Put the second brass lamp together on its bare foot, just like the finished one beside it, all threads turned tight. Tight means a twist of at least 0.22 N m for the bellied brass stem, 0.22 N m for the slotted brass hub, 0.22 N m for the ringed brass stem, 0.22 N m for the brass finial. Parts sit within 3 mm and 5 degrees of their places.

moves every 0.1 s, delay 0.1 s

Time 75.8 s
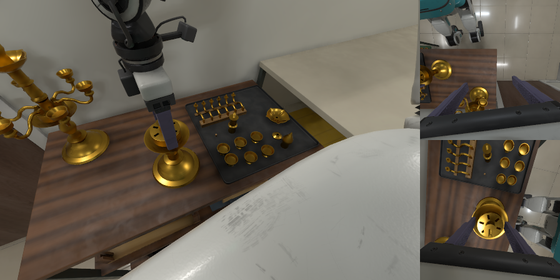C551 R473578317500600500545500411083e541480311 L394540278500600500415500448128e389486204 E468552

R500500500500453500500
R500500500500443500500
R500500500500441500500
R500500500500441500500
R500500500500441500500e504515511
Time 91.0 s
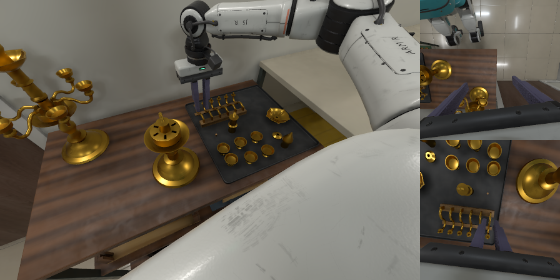C551 R493600365501600501407501462021e561525334 L394540278500600500415500448128e389486204 E468552

hold
R500500499
hold
R500501500
R500509499
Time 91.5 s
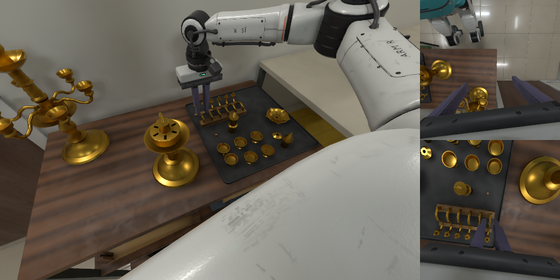C551 R493604365501600501408501461021e561527334 L394540278500600500415500448128e389486204 E468552

R501517498500500501500
R501517499
R500512500
R499506500
hold
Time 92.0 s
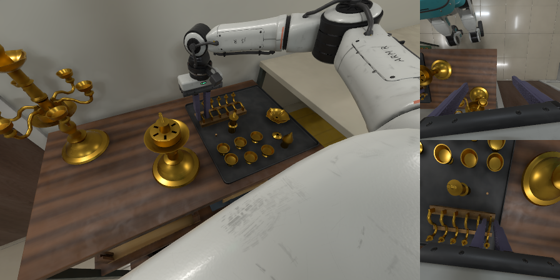C551 R493611364500600501408500461021e561530334 L394540278500600500415500448128e389486204 E468552

R500500500
hold
R500500500500500500479
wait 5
R500498500
R500486500
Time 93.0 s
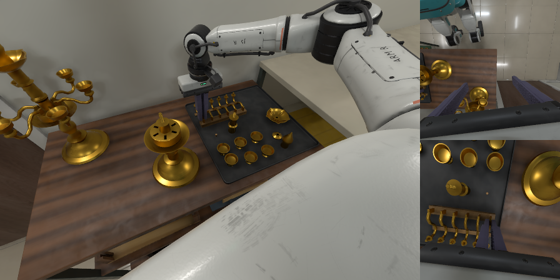C551 R493611364500600501408500461007e561530334 L394540278500600500415500448128e389486204 E468552

R500472500
R500467499500501500500
R500469498500503500500
R498473497499507500500
R497476495499512499500
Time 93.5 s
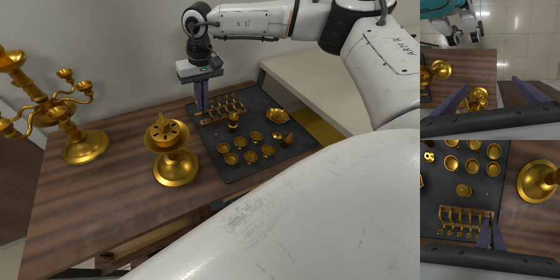C551 R493598364499600501407500463007e562525334 L394540278500600500415500448128e389486204 E468552

R496476492500518500500
R495475490500523500500
R494474488500528500500e497484497
R492474486500533500500e495484497
R492473484499538500500e496483496
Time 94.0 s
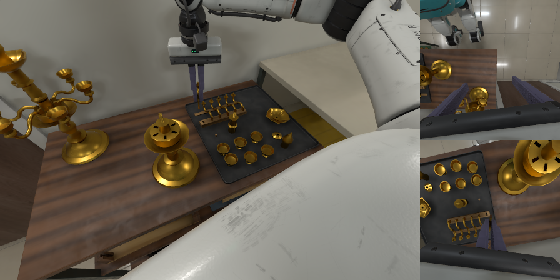C551 R491586360500600500400500494007e561518333 L394540278500600500415500448128e389486204 E468552

R491472482499542501500
R490473480499546501500
R490474479499549500500
R489474478499552500500
R489475477500554500500e492478492
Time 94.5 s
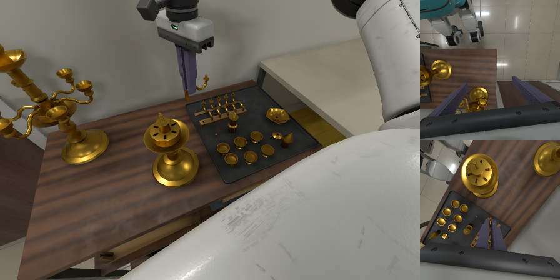C551 R485570349499600500432500574007e558509330 L394540278500600500415500448128e389486204 E468552

R488476477499555500500e492477491
R488478477499555500500e491479490
R489480478499555500500e491480490
R489482477499554500500e492480489
R489483477499554500500e491479488
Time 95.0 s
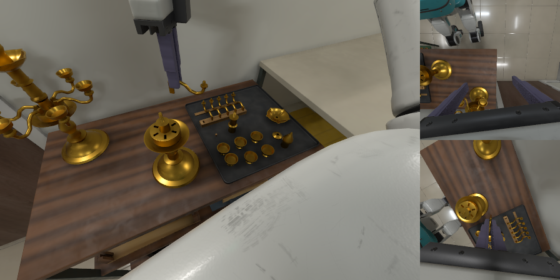C552 R479557337499600499529501596007e553497326 L394540278500600500415500448128e389486204 E468552

R489485478499554500500e490480487
R489487479499552500500e491481486
R490490479499550500500e491482486
R490492480499547500500e491483486
R491494481499544499500e491484485
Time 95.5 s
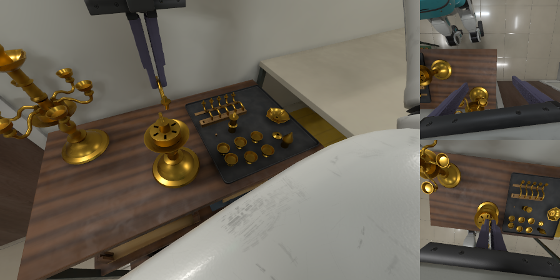C551 R473549325498600499596502528007e549486318 L394540278500600500415500448128e389486204 E468552

R492498483499541499500e492486486
R492501484499537500500e493487488
R493504486499533500500e494489489
R494506488499531500500
R494510489499527500500
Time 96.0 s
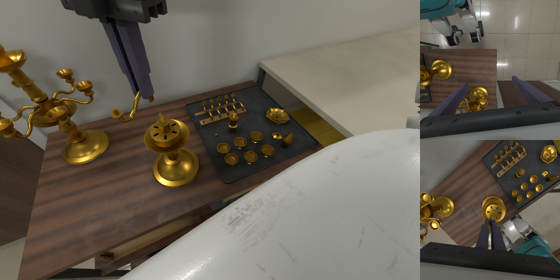C551 R468549315498600499589501455007e544479311 L394540278500600500415500448128e389486204 E468552

R495512491499521500500
R497516493499516500500
R498519495500511500500
R499522497500506500500
R499522499
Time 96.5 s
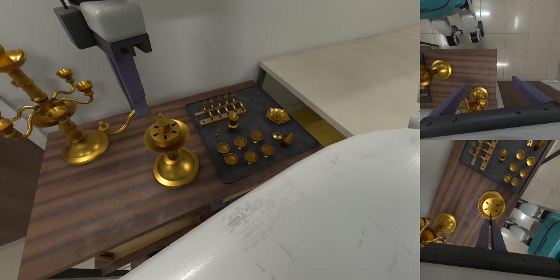C551 R466557311498600499566500425007e541477308 L394540278500600500415500448128e389486204 E468552

R500514500499501500500
hold
hold
hold
hold
R500505500501500500500
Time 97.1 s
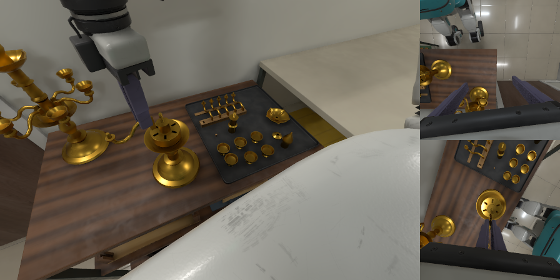C551 R466563311498600498564499424007e540478310 L394540278500600500415500448128e389486204 E468552

R500510500
R500510500
R500508500
R500507500
R500507500500500501500
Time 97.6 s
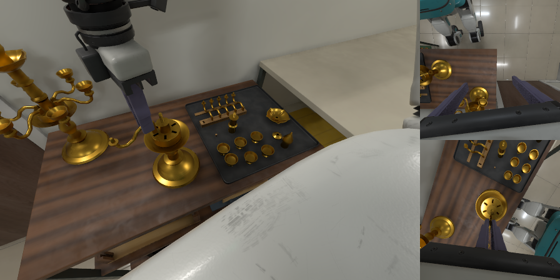C552 R466567311498600499564500424007e539479310 L394540278500600500415500448128e389486204 E468552

hold
hold
hold
R500504500
R500508500
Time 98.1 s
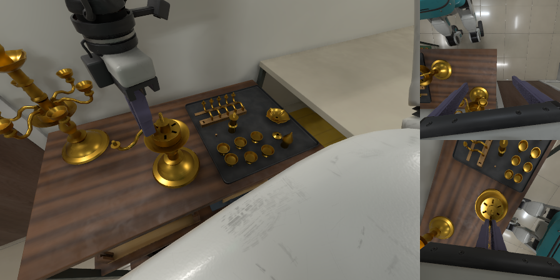C551 R466569311498600499564501424007e539479311 L394540278500600500415500448128e389486204 E468552

R500511500
R500510500500500500512
hold
hold
R500500500
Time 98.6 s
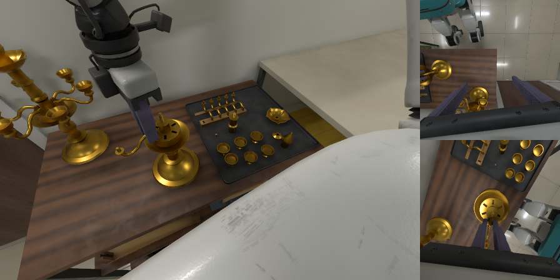C551 R466573311498600499564501424019e538481312 L394540278500600500415500448128e389486204 E468552

hold
hold
R501486500500499500500
R501472501500497500500
R501469502500494500500
R502474504500492500500
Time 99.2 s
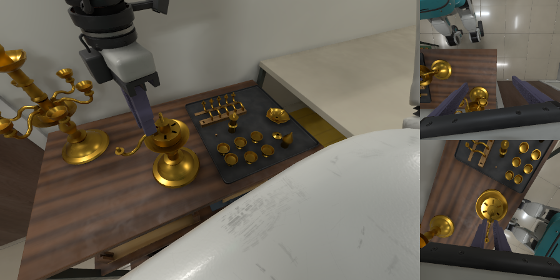C551 R466567311497600499566501425019e540479311 L394540278500600500415500448128e389486204 E468552

R503478506500488500500
R505482507501485499500
R505485509501481500500
R506488510500477500500
R507492512500474500500
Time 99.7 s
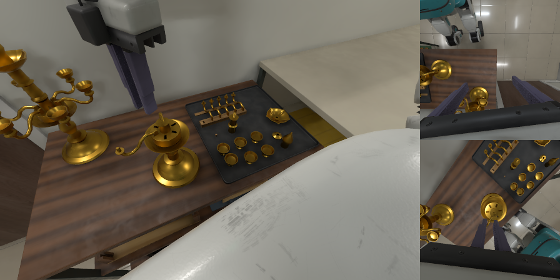C551 R468555315498600499585502448019e544479312 L394540278500600500415500448128e389486204 E468552

R508495513501472500500
R509498515501469500500e508508508
R509501515501465500500
R510504517501463500500
R510507518501461500500
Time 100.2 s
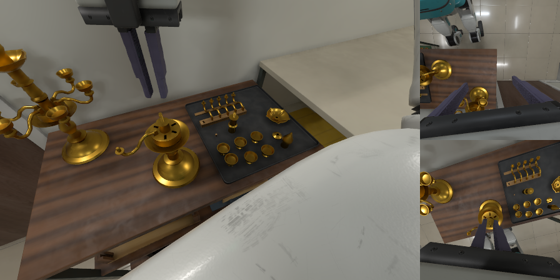C551 R473553322498600499600502505019e549484317 L394540278500600500415500448128e389486204 E468552

R511510519501458500500
R512512520501456500500
R513515521501453500500e511518512
R514517523501450500500e511519511
R514520524501447500500e511521511
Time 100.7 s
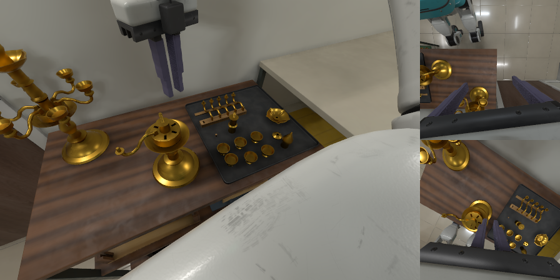C551 R480560334499600499563501578019e554495324 L394540278500600501415500448128e389486204 E468552

R514522524500446500503e511522510
R515524525500446500500e511522509
R515525525501445500500e511522508
R515527525501445500500e511521507
R514528525501445500500e510520506
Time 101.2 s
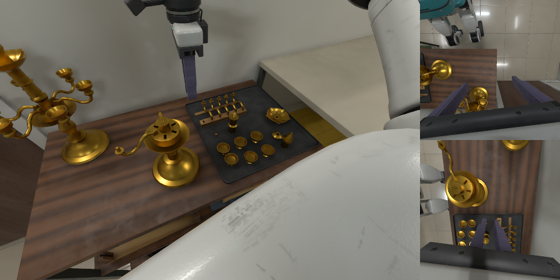C551 R487571346500600499476501597022e560506329 L394540278500600500415500448128e389486204 E468552

R515530525501444500500e509519505
R515531524501444500500
R515533524500445500500
R514533525500446500500
R513532522501451500500
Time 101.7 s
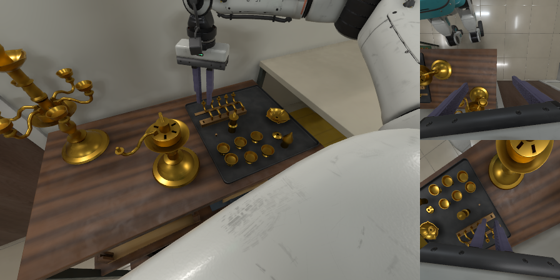C551 R496590360500600499402500518022e565518332 L394540278500600500415500448128e389486204 E468552

R511530519501459500500
R508525513501471500500
R504520507501483500500
R501511503501493500500
hold
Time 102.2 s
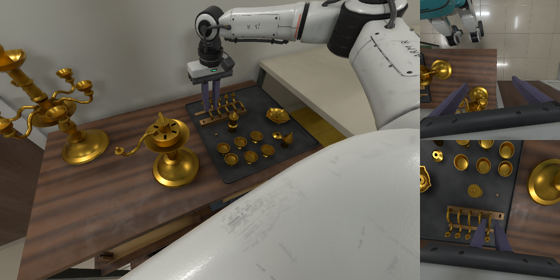C551 R501604368500600500408500461022e567526333 L394540278500600500415500448128e389486204 E468552

R500500500
R500500500500500500500e499497500
Re499497500
hold
R500502499
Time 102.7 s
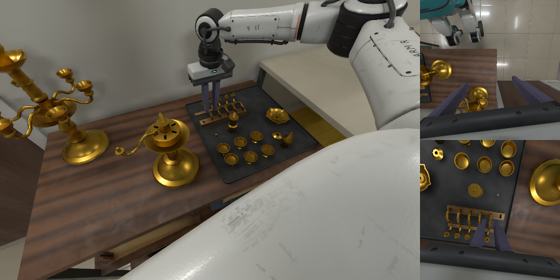C551 R501604368500600500408500461022e567526333 L394540278500600500415500448128e389486204 E468552

R500509499
R500517499
R500517499
R500512500
R500506500
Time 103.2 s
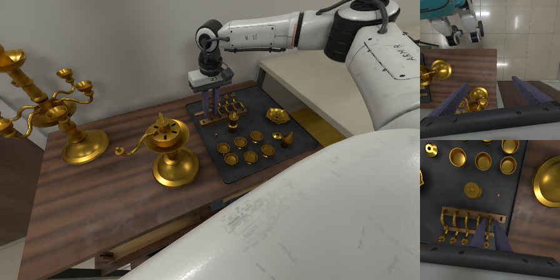C552 R501610367500600500408500461022e566529334 L394540278500600500415500448128e389486204 E468552

hold
hold
R500500500500500500478
hold
hold
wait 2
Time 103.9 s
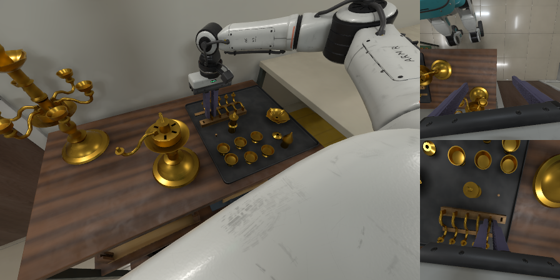C551 R501611368500600500408500461008e566529334 L394540278500600500415500448128e389486204 E468552

hold
R500497500
R500486500
R499473499500499500500
R496468495500497500500
R493468490500495500500
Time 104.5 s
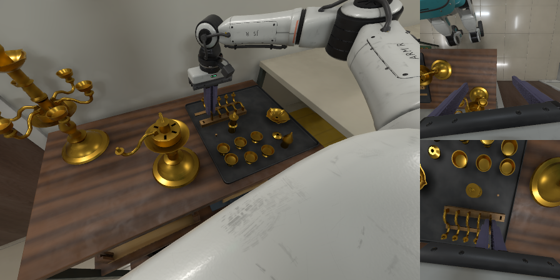C552 R501605367500600500408500460007e567527333 L394540278500600500415500448128e389486204 E468552

R488465484500492500500
R483461478500489500500e492480498
R478457471500487500500e489477497
R475455467500484500500
R472455463499482500500
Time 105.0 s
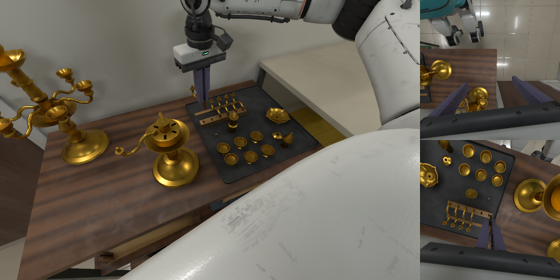C551 R493585357500600501416500445007e564517332 L394540278500600500415500448128e389486204 E468552

R471456461499481500500
R470460460500481500500
R471464461500481500500
R473470464500482501500e474483493
R475477467500484501500e477484492
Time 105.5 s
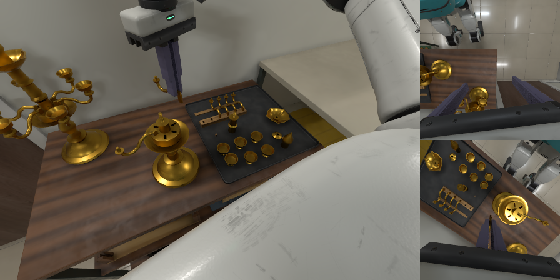C551 R477562336500600501441501419007e551507330 L394540278500600500415500448128e389486204 E468552

R478486471500486500500
R481494475500488500500
R486503482500491501500
R491512487499493501500
R495518493
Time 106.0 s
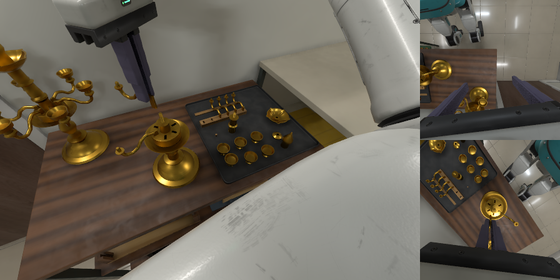C551 R466556322499600501463501407007e540502327 L394540278500600500415500448128e389486204 E468552

R497520497
R499513500
hold
R501500500
hold
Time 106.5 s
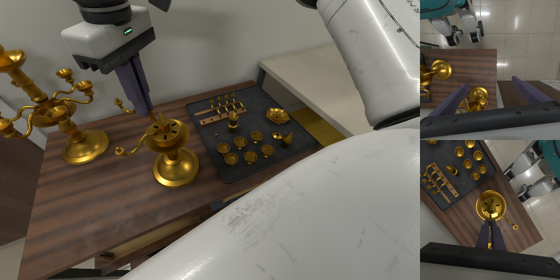C552 R464563320499600500466500406007e539506328 L394540278500600500415500448128e389486204 E468552

R500501500
R500505501500499500500
R500509500
R500509500499500501500
R500508500
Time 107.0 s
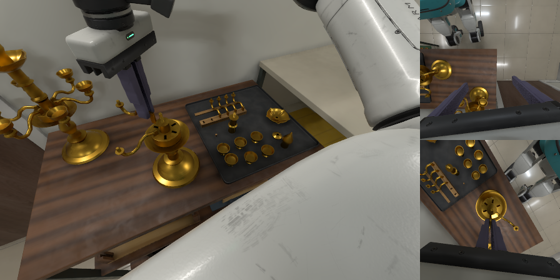C551 R464565320499600500467500406007e539507329 L394540278500600500415500448128e389486204 E468552

R500507500500500500500
R500506500
R500504500
hold
hold
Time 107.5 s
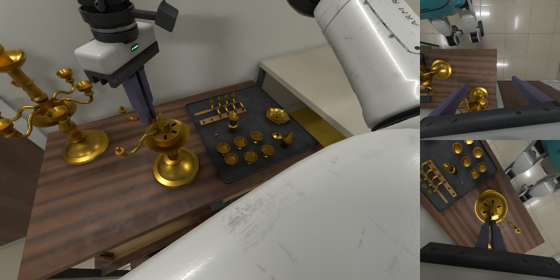C551 R464569320498600500466499406007e540509330 L394540278500600500415500448128e389486204 E468552

hold
R500504500
R500508500e501500500
R500510500
R500509500500500500512
R500506500
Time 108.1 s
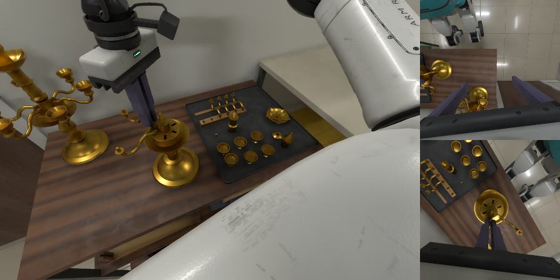C551 R464572320498600500466499406007e540509330 L394540278500600500415500448128e389486204 E468552

hold
hold
hold
hold
R500486500
R500471500
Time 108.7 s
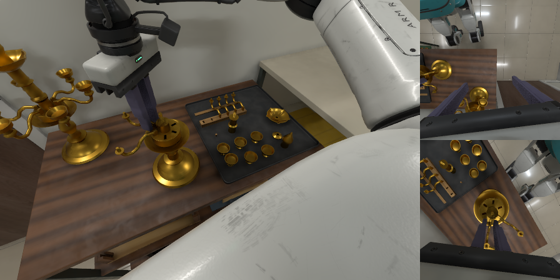C551 R464573320498600500466499406019e540510330 L394540278500600500415500448128e389486204 E468552

R502466501
R504470503500502500500
R506476508500504500500
R508482511500505500500
R512489514500506500500
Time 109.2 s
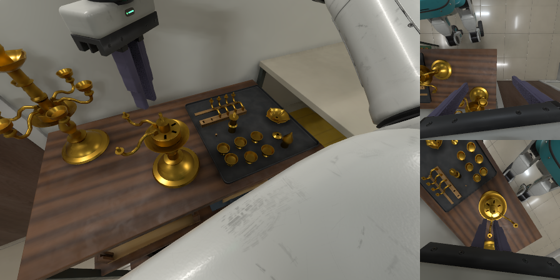C551 R466558322498600500464499407019e541504328 L394540278500600500415500448128e389486204 E468552

R515495517500508499500
R518503521500510499500e516500502
R520509524500511500500e520503503
R522515527500512500500e522508505
R525520530500513499500
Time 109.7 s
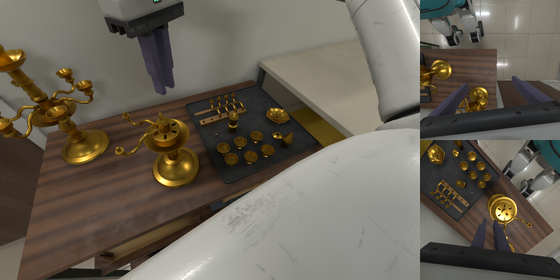C551 R476557333498600500447499415019e549504329 L394540278500600500415500448128e389486204 E468552

R528527533500514499500
R529533535500516500503
R531538537500517500500
R531541537500517499500
R531543537500517499500e520518501
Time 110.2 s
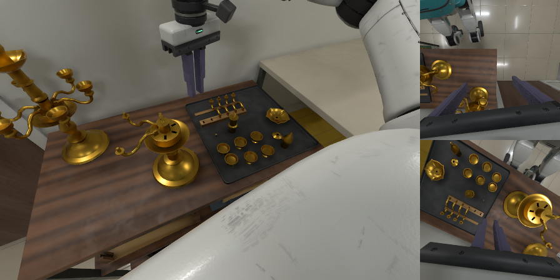C551 R492575352499600500425499434019e563513331 L394540278500600500415500448128e389486204 E468552

R530544536501516499500e518517500
R528544533501515500500e515517500
R525543529501513500500
R518536521501509500500
R510527512501505500500
